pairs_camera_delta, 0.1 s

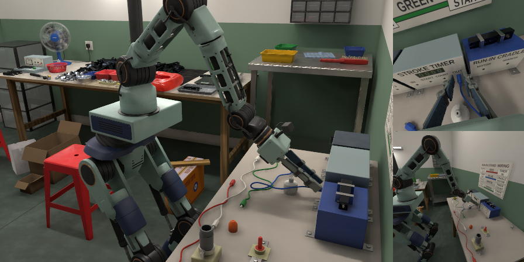R 338 145 1041, 74 67 -6, -38 35 -86, 26. Camera 1359, -2 -93 -36

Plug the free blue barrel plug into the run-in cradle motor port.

position x=-11 y=-17 z=-3 rotation rx=-0.6 ry=-1.4 rz=-2.0
